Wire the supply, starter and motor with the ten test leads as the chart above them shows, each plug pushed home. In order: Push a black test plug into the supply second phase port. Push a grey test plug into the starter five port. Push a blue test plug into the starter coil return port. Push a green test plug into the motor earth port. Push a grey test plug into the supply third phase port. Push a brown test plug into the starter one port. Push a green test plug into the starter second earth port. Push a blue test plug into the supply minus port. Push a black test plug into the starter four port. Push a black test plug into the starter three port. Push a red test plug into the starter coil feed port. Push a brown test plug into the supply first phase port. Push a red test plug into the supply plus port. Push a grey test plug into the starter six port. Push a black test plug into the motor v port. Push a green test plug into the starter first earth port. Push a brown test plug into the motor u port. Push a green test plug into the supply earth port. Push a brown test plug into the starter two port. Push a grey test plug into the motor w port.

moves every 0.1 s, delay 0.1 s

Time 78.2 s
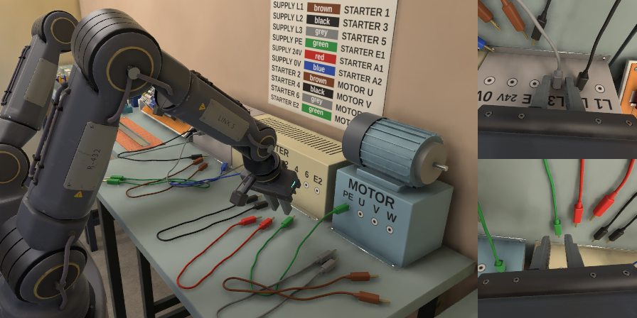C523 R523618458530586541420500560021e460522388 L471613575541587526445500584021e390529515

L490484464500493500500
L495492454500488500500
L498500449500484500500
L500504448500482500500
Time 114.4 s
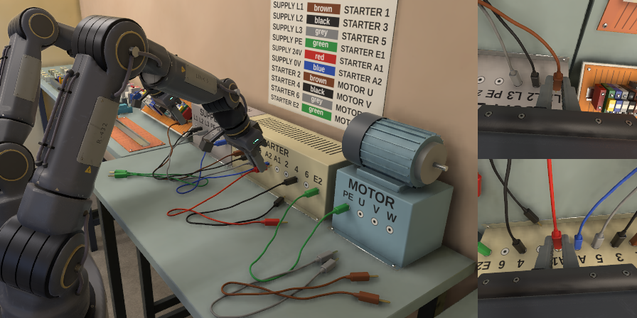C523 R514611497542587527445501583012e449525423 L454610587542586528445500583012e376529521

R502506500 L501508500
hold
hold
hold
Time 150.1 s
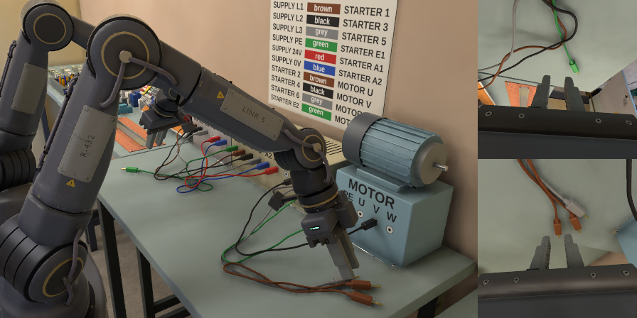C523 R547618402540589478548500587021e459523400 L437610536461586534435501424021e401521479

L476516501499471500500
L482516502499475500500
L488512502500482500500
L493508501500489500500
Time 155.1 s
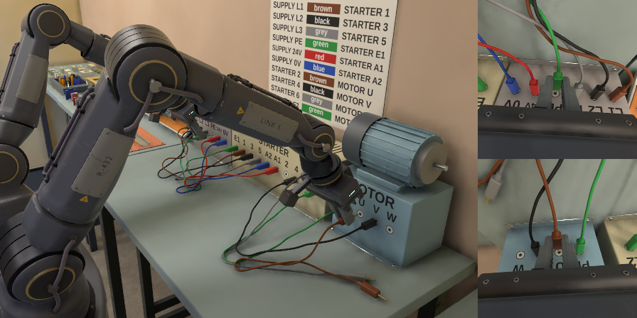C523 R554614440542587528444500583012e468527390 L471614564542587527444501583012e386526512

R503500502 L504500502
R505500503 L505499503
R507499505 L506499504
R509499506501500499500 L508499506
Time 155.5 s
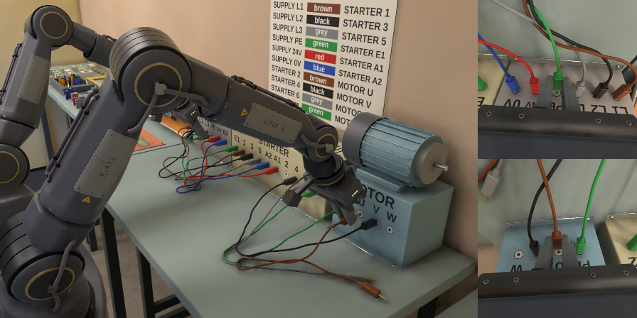C523 R555614441541587528444500583012e469528391 L473614565542587527446501584012e388527513

R511500507 L511499507501500499500
R513500509 L514499509
R514500510501500498500 L515499510502500498500
R517500512 L517500511502500497500
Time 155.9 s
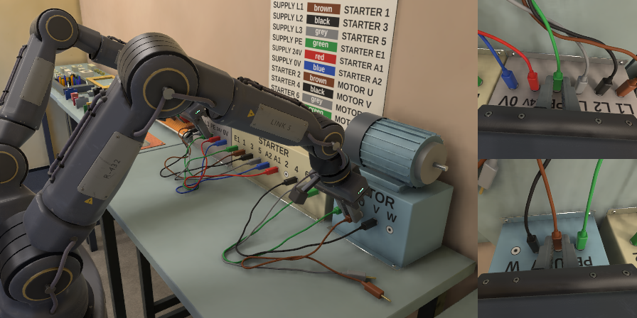C523 R558614443541587528444500583012e472530393 L475614567541587526446500584012e391529515

R515501511 L516500511
R513500509 L513500508
R508500505 L508499505502500498500
R503500502501499498500 L502499501501500498500
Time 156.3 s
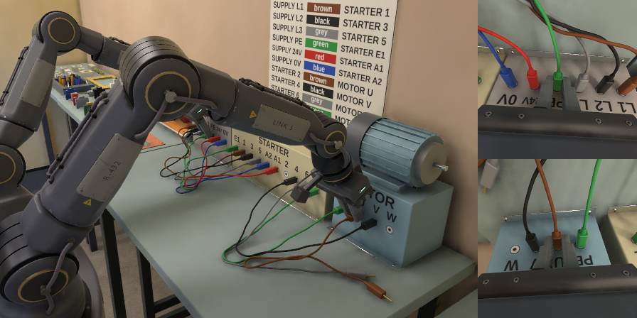C523 R559614443541587528444500583012e474531394 L476614568541587526446500584012e393530516

R500500500500500499500 L500499499501500499500
R499500499500500500500 L499499499
R499500499 L499499499
hold
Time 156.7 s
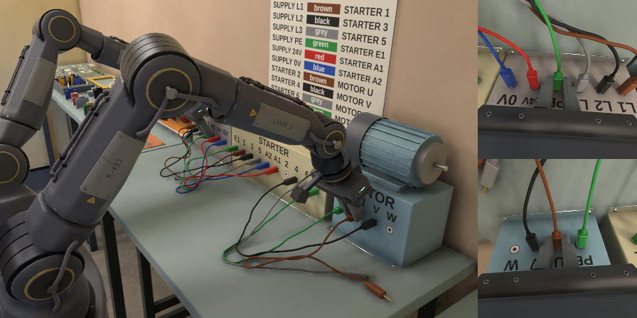C523 R559614443541587528444500583012e472530393 L476614568541587527446500584012e391529515

hold
R499499499 B500500500
hold
hold
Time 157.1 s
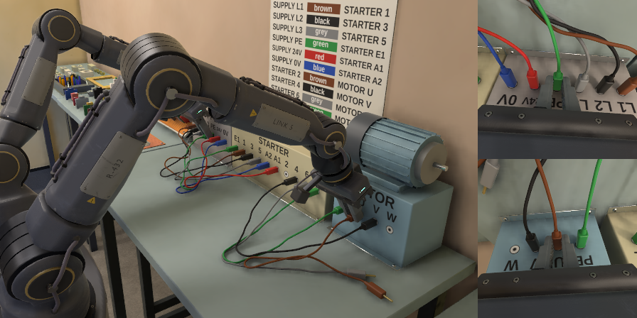C523 R559614443541587528444500583012e472530393 L476614568542587527446500584012e391529515

hold
R499499499500500500510 L499499499500500500510
R499499499500500500509 L499499499500500500509
hold
hold
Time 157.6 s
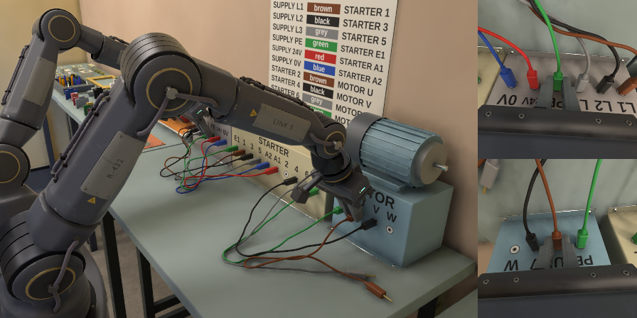C523 R559614443541587528444500583012e472529393 L476614568542587527446500584017e391529515

hold
hold
R497496499 L498497499
R494490496 L494490496
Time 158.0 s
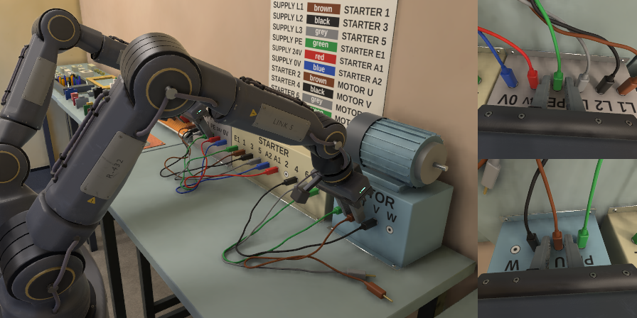C523 R559614443541587528444500583021e472529393 L476614567542587527446500584021e391529515

R490484490500502500500 L489481493
R488481481500506500500 L486473491
R489484474500513500500 L486472491500499500500
R492492471500521500500 L488477492
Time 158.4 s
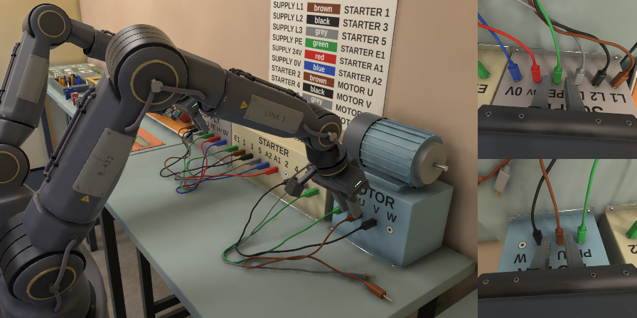C523 R555609439542587526447500585021e467526390 L472607565542587527446500584021e386525512

R494500471500527500500 L492485494500499499500
R496503472500529500500 L496494498
R497503472500530500500
R497504471499530500500
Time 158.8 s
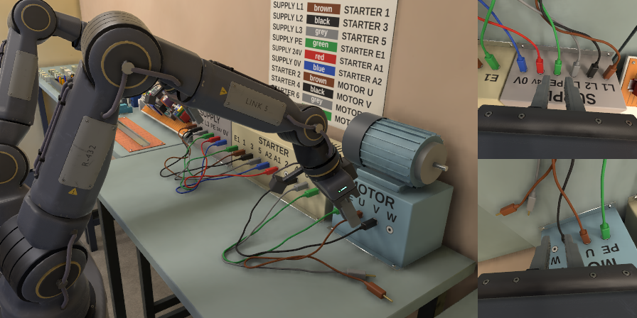C523 R553607427549587510481499598021e460522392 L469600563542586528444501583021e381523509

R497505472500529500500
R500509474500530500500
R502513476500529500500 L499499499
R505516481500528499500
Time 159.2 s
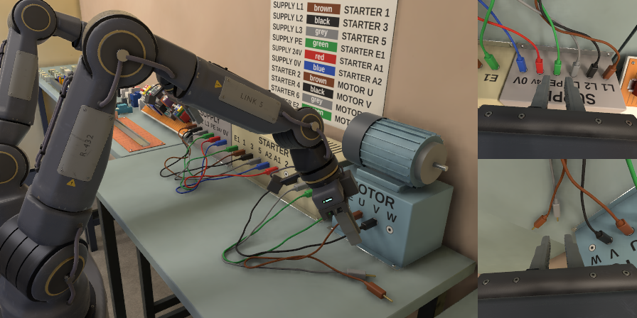C523 R552610415548587488525500597021e458522401 L469600563542586528444501583021e381523509

R505516486500525500500
R505513492500517500500
R503509495500511500500
hold
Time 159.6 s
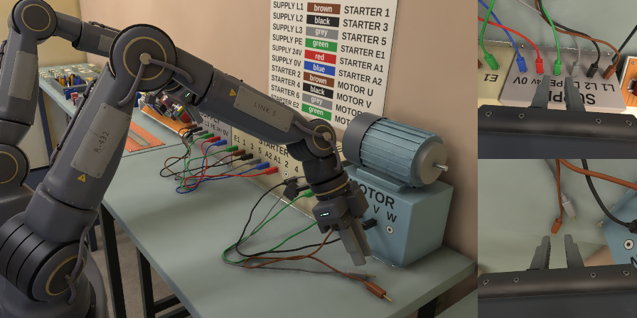C523 R555617409541587472557500582021e463528412 L469600563542586528444501583021e381523509

hold
hold
R503508497500500500510
R506516495
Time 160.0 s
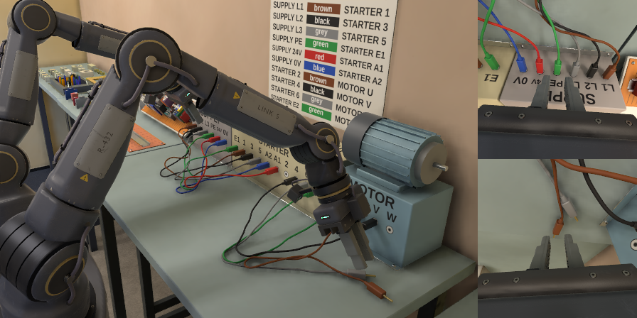C523 R555618408540587470561500580021e464529413 L469600563542586528444501583021e380523509

R509521493
R509521493
R507518493
R505512495
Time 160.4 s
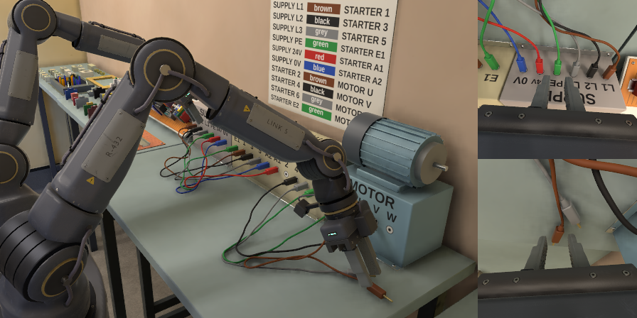C523 R559626406539587470561500579031e470533415 L469600563542586528444501583021e380523509

R502505497
R500501499
hold
R499499500500500499469
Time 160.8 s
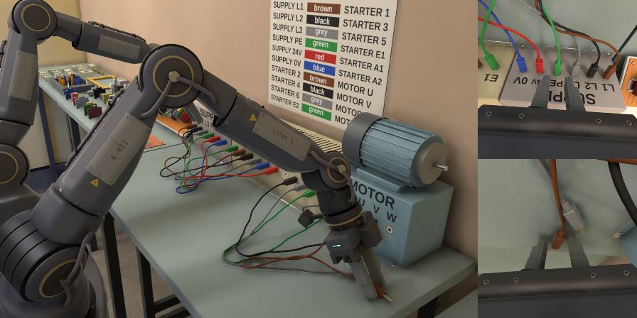C523 R560630404539587470561500579031e472535415 L469600563542586528444501583021e380523509

hold
hold
hold
hold
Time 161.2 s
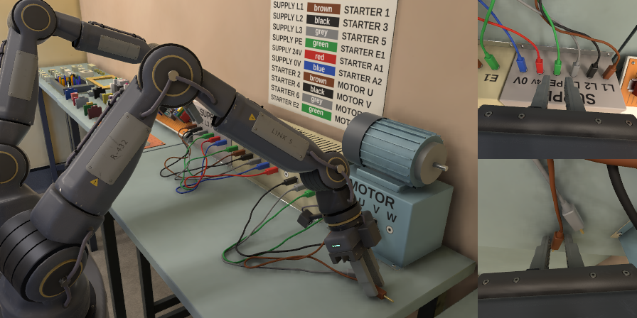C523 R560629405540586470561500579015e472535416 L469600563542586528444501583021e380523509

hold
R498498500
R495491502500499500500
R491482505500496500500
R486470509500491500500
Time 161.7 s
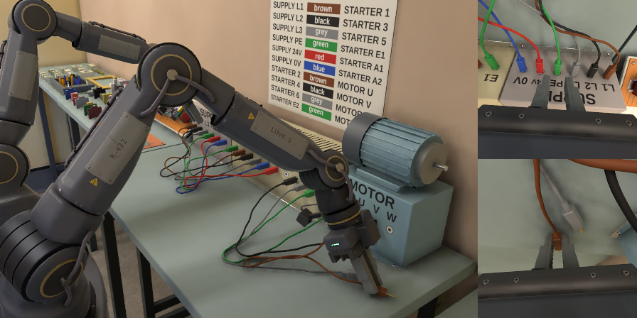C523 R559628405540586470560500580012e470534415 L469600563542586528444501583021e380523509

R482462513500487500500
R478458519500484500500
R476462523500483500500
R475475532500483500500
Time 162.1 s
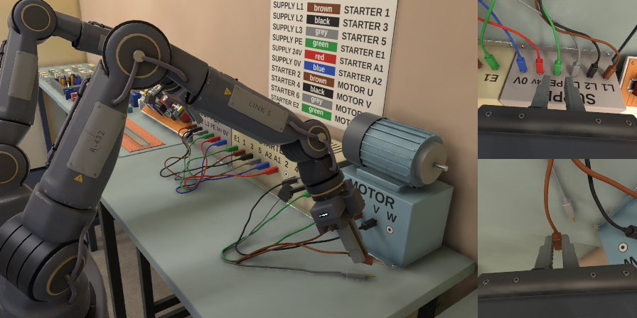C523 R552613411545586478545499589012e459524407 L469600563542586528444501583021e380523509

R474488541500483501500
R474496546499483501500
R473499547500483500500
R474500546500482500500
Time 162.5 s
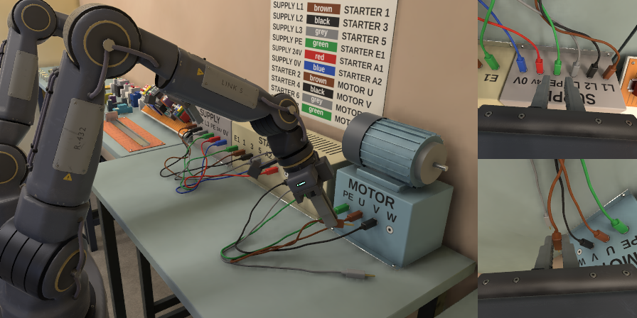C523 R542606427549587489521500598012e451519403 L469600563542586528444501583021e381523509

R474500546500482500500
R474499547501482500500
R474499546501483500500
R474499546500483500500
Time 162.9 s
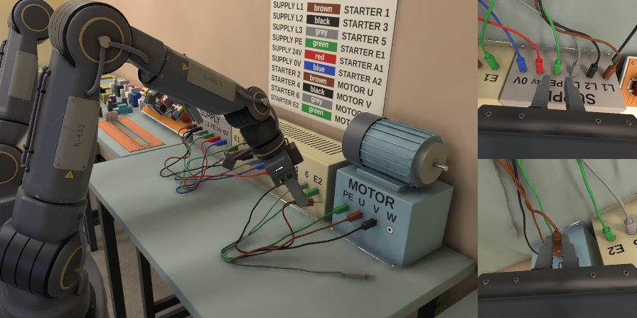C523 R531607448550586503495500600012e447518404 L469600563542586528444501583021e381523509

R474500546500483500500
R474499546501483500500
R475500547501482500500
R480502545500483500500
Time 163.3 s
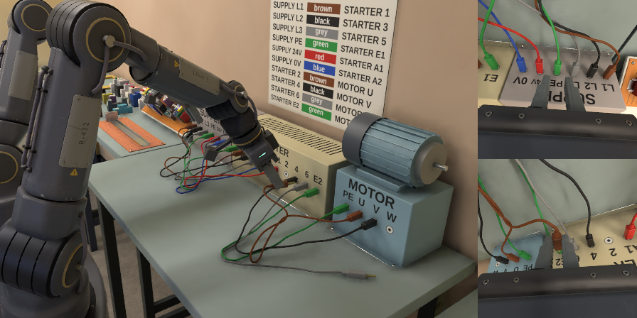C523 R520607468548586515469500595012e446518408 L469600563542586528444501583021e381523509

R488504543500484500500
R502508534500487501500
R514512522501491501500
R515514510501495500500
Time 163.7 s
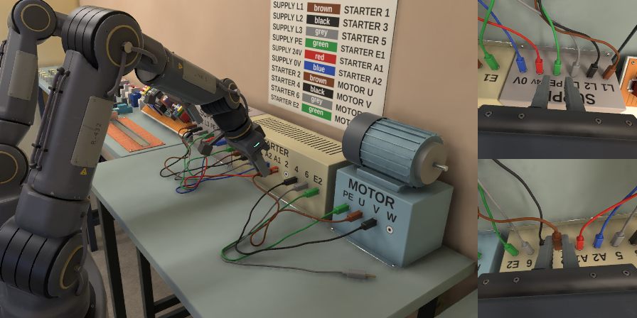C523 R515609486543587525448501585012e450522415 L469600563542586528444501583021e381523509

R510513504
R504507502
R500502500
hold
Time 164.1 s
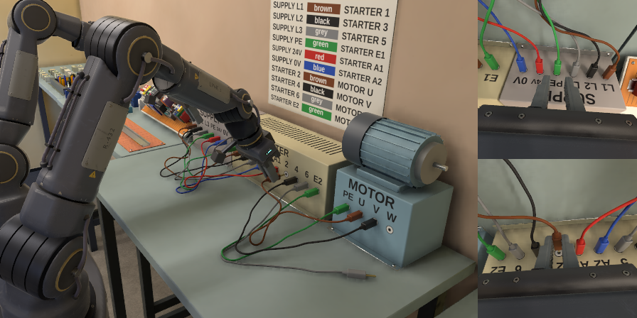C523 R520614490542587528444500583012e455525418 L469600563542586528444501583021e380523509

hold
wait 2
R500499498
hold
hold
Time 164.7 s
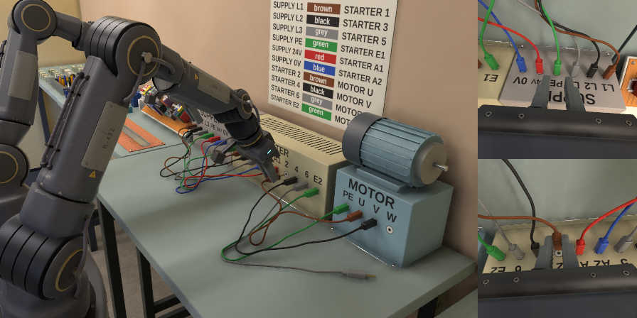C523 R520614490542587528444500583012e454525418 L469600563542586528444501583021e380523509

R500500499
hold
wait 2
R499498500
R500498500500501500500
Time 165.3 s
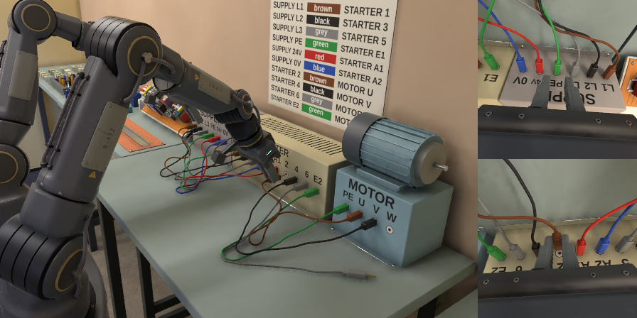C523 R520614490542587528444500583012e455525418 L469600563542586528444501583021e380523509

R502498502
R504499503
R506500504
R509500505
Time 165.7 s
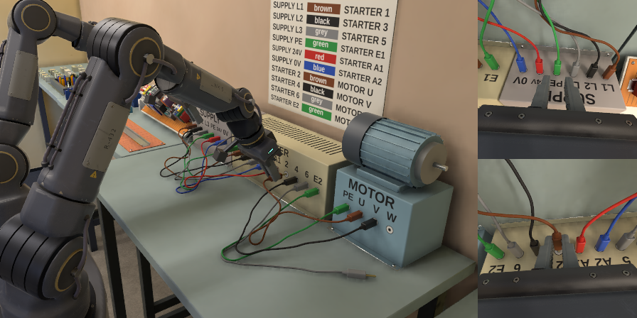C523 R521614491542587527445500584012e455526419 L469600563542586528444501583021e380523509

R511499507501500499500
R514500509
R514500509
R516500510502499497500
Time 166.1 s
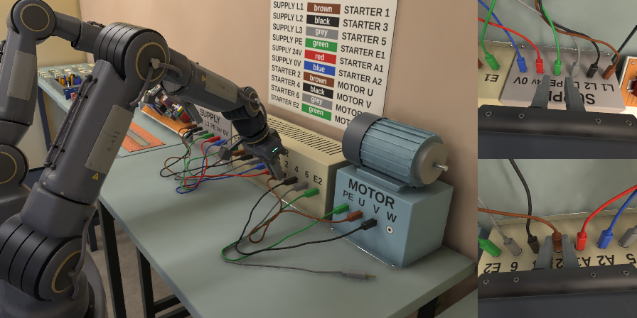C523 R524614492541587526445500584012e457528421 L469600563542586528445501583021e381523509

hold
R512500507503500497500
R508500504502500498500
R503500501502500499500
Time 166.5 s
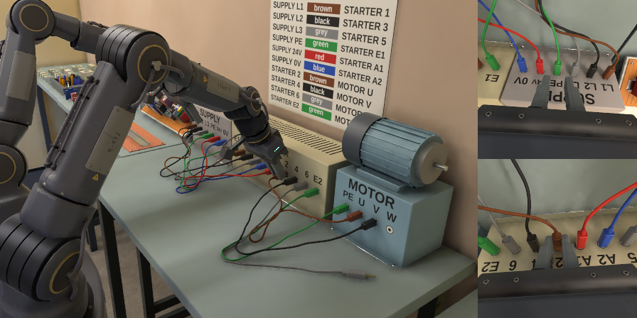C523 R525614493541587527445501584012e458529422 L468600562542586528445501583021e381523509

R501499500
R499499499501500500500
R499499499
hold
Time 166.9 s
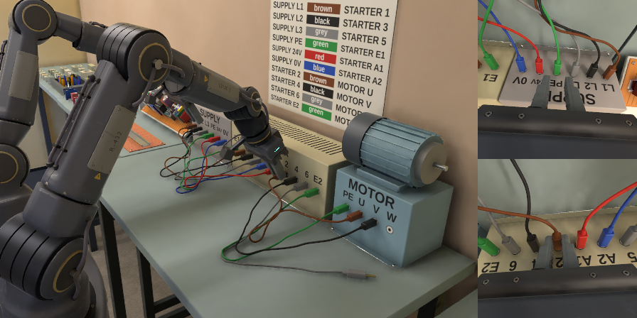C523 R525614493541587527445500584012e458528421 L469600563542586528444501583021e381523509

hold
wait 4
R498499498
hold
hold
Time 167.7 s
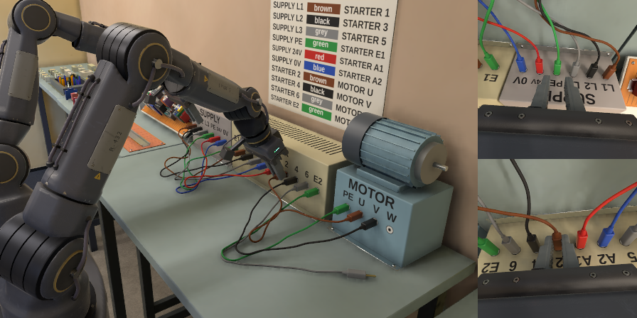C523 R525614493541587528445500583012e458528421 L469600563542586528444501583021e380523509

R499499499
hold
hold
hold
R499499499500500500510
R499499499500500500509
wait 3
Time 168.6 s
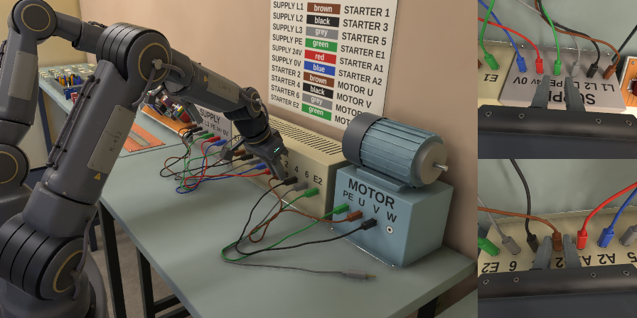C523 R525614493541587528445500583022e458528421 L469600563542586528444501583021e380523509

hold
R498496498
R494489495
R492483488500501500500
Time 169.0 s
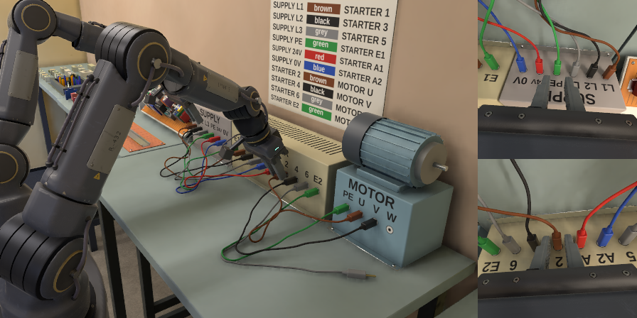C523 R524613493541587527445500583021e457528420 L469600563542586528444501583021e380523509

R495480475500503500500
R501485463500506500500
R509494454500511499500
R514501451500514499500
